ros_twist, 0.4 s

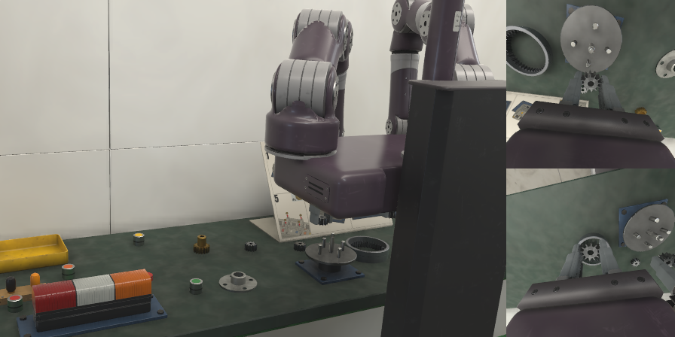R 302 -255 157, 0 0 -100, -1 100 0, 33. L 378 -93 130, -1 1 -100, 0 100 1, 33. Base. Camera -812 741 638, 86 -45 -26, -45 -89 6

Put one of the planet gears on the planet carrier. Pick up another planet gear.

right_twist: {linear: {x: 0.000, y: 0.000, z: 0.000}, angular: {x: 0.00, y: 0.00, z: 0.00}}
right_gripper: {position: 0.000}
left_twist: {linear: {x: -0.026, y: -0.018, z: -0.070}, angular: {x: -0.02, y: 0.00, z: 0.00}}
left_gripper: {position: 0.023}
cmd_vel: {linear: {x: 0.000, y: 0.000}, angular: {z: 0.000}}
